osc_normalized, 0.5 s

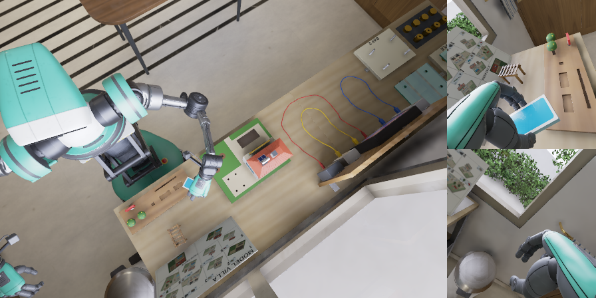R 436 -401 273, 19 -1 -98, 98 0 19, 32, tips 15 23 124, 23 70 125, 7 71 125, -10 40 66, -22 39 59. L 470 230 116, -9 -6 -99, -49 87 -1, 45, tips 15 -14 124, 24 -74 125, 6 -74 125, -10 -43 56, -22 -42 51. Base. Camera 639 253 1261, -21 15 -97, 58 82 1

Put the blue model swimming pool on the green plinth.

[0.000, 0.000, 0.000, 0.000, 0.000, 0.000, 0.34, 0.000, 0.000, 0.000, 0.000, 0.000, 0.000, 0.000, 0.000, 0.000, 0.000, 0.000, 0.000, 0.000, 0.000, 0.000, -0.269, 0.665, -0.032, 0.009, -0.001, 0.441, 0.37, 0.000, 0.000, 0.000, 0.000, 0.000, 0.000, 0.000, 0.000, 0.000, 0.000, 0.000, 0.000, 0.000, 0.000, 0.000, 0.000, 0.000, 0.000]
